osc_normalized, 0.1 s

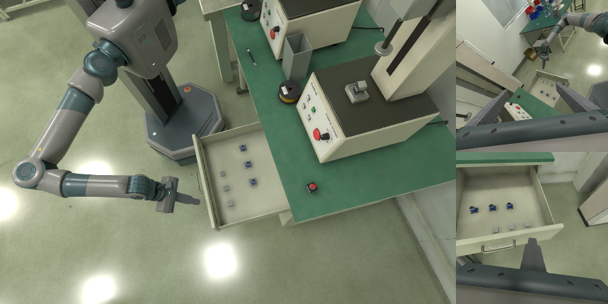R 569 -462 726, 51 25 -82, 44 -90 0, 0. L 493 129 1243, 25 -79 -57, -91 1 -41, 128. Camera 879 -504 1721, -28 27 -92, 85 51 -11

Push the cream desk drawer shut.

[-0.003, 0.002, -0.108, -0.007, 0.005, -0.004, 1.00, 0.000, 0.000, 0.000, 0.000, 0.000, 0.000, -1.00]
